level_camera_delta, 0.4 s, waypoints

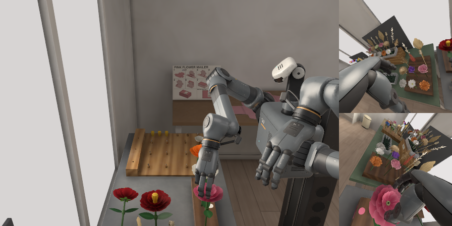R 132 652 785, -1 100 0, -38 0 -92, 60, tips 17 9 124, 27 85 125, 6 85 124, -13 40 65. L 274 438 599, 0 100 0, 80 1 60, 96, tips 17 13 122, 29 -106 123, 6 -107 125, -18 -107 121. Base. Camera 910, 0 42 91, 100 1 0

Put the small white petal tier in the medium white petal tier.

R499478524500499500502t500499500i500501500m500501500r500500502 L500500500 B500500500
